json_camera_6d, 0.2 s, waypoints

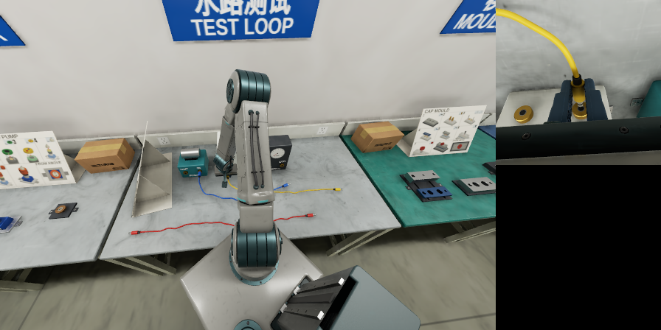R -113 59 922, -4 35 94, -99 8 -7, 14. Base. Head -42 50. Camera 805, 0 -64 -77
{"arm": {"position": [-0.113, 0.059, 0.922], "rotation": [0.099, 0.934, -0.343, -0.994, 0.079, -0.069], "gripper": 0.014}, "base": [0.000, 0.000, 0.000], "head": [-0.733, 0.871]}

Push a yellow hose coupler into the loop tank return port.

{"arm": {"position": [-0.114, 0.055, 0.925], "rotation": [0.098, 0.934, -0.343, -0.995, 0.079, -0.068], "gripper": 0.000}, "base": [0.000, 0.000, 0.000], "head": [-0.730, 0.871]}
